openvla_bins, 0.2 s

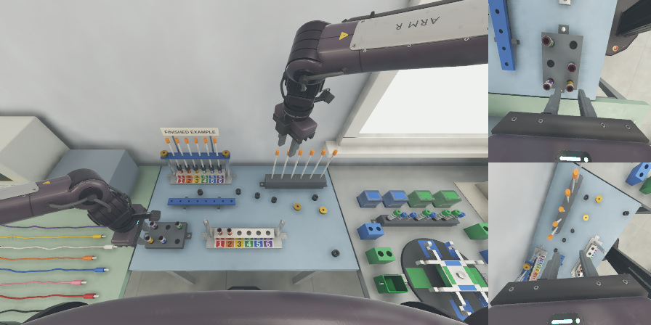R 125 -45 568, -1 61 79, 50 68 -53, 38. L -326 238 633, 0 61 79, 0 79 -61, 33. Base. Head 0 52. Camera 1583, 0 -61 -79

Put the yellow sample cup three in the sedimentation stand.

128 128 128 128 128 128 88 128 129 129 128 128 128 75 128 128 128 128 128
